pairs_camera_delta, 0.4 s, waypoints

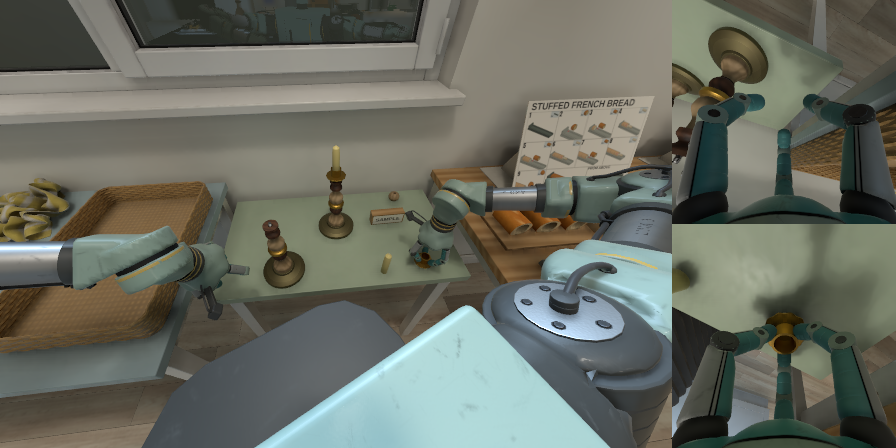R 274 102 692, 0 67 74, 98 -15 13, 23, tips 0 -18 146, 17 10 146, -18 11 146. L -257 110 528, -3 27 96, -54 81 -24, 50, tips 0 33 147, 29 -17 147, -29 -16 147. Base. Head -29 48. Camera 1318, 0 -67 -74

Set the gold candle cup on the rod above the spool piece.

R: position x=-14 y=-28 z=-31 rotation rx=-0.1 ry=-4.8 rz=-5.3 grip=+1 thumb thumb_x=+0 thumb_y=+32 thumb_z=-21 index index_x=-37 index_y=-22 index_z=-32 middle middle_x=+38 middle_y=-22 middle_z=-32 | L: position x=+0 y=+0 z=+0 grip=+1 thumb thumb_x=+0 thumb_y=+1 thumb_z=+0 index index_x=+1 index_y=-1 index_z=+0 middle middle_x=+0 middle_y=+0 middle_z=+0 | base forward=+0 left=+0 turn_left=+0.0 | head pan=+0.1 tilt=+0.0
